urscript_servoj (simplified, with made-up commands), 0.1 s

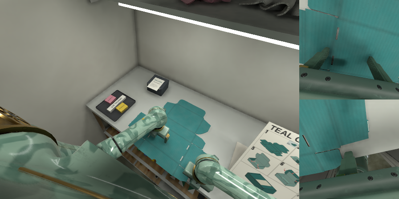R joints 38 24 -89 96 66 -92 113, 275 -76 862, 0 -1 -100, -12 -99 1, 0. L joints 10 6 -22 86 41 -105 48, 387 162 865, 9 -1 -100, -11 -99 0, 99. Torso joints 517. Base. Camera 85 36 1551, 56 33 -76, 50 -87 0
right: servoj([0.6638, 0.4106, -1.5595, 1.6762, 1.1434, -1.6014, 1.9758])
right: rq_move(255)
left: servoj([0.1703, 0.1113, -0.3820, 1.4970, 0.7108, -1.8243, 0.8367])
left: rq_move(25)
set_torso([0.517])
set_base([0.000, 0.000, 0.0000])

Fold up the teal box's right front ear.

right: servoj([0.6625, 0.3786, -1.5539, 1.6582, 1.1431, -1.6017, 1.9897])
right: rq_move(254)
left: servoj([0.1732, 0.1164, -0.3915, 1.4655, 0.7047, -1.7785, 0.8177])
left: rq_move(24)
set_torso([0.516])
